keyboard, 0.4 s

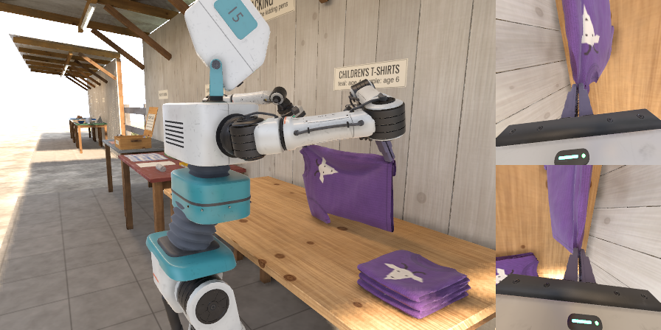R 477 174 1133, 49 82 29, 71 -57 41, 4. L 256 176 1519, 49 82 29, -71 57 -41, 4. Base. Camera 506, 0 18 98, 100 0 0

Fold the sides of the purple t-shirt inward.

R> a34 f38 s20 k2 j3 x1 L> a35 f37 s21 k1 j3 x2
